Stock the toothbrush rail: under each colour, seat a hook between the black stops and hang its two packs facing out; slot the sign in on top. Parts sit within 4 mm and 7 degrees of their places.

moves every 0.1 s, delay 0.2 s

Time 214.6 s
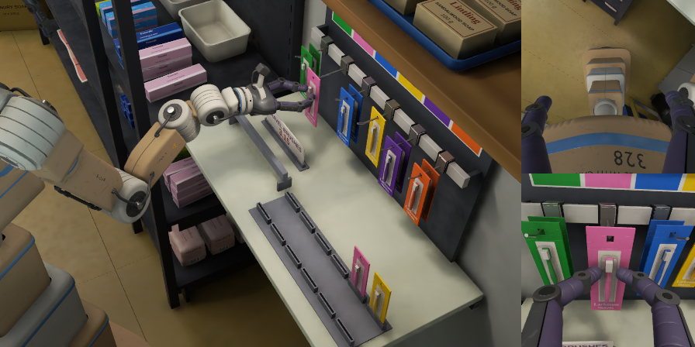C547 R528722522589519542543500409016t500485646i500517647e433730451 L383671514500600500589500455126t500575646i500426647e318601502

R506501504
R508499505
R512498506
R515498508
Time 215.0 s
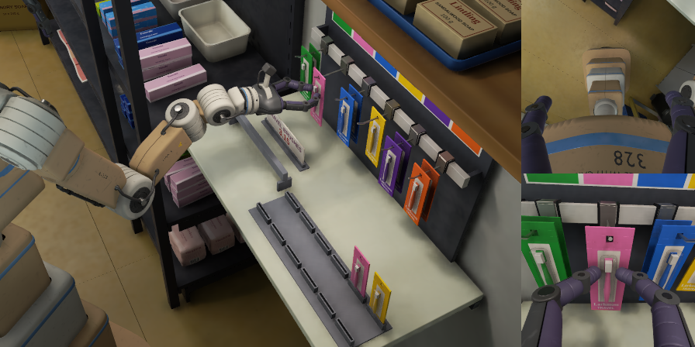C547 R531723524589519542542501409016t500484646i500516646e434728453 L383671514500600500589500455126t500575646i500426647e318601502

R516498509
R512498507
R508499504
R503499502
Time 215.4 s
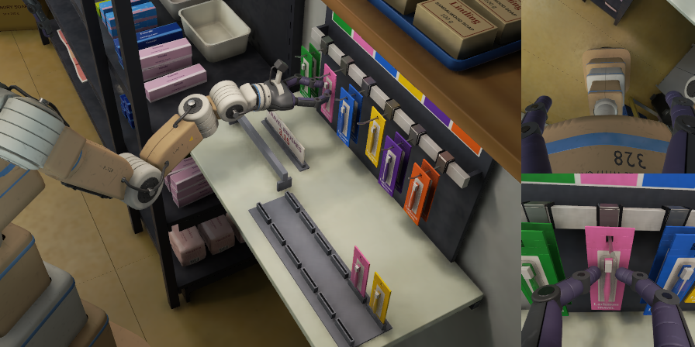C547 R538724528589519542542500409016t500484646i500516646e439725457 L383671514500600500589500455126t500575646i500426647e318601502

hold
hold
hold
R499498499
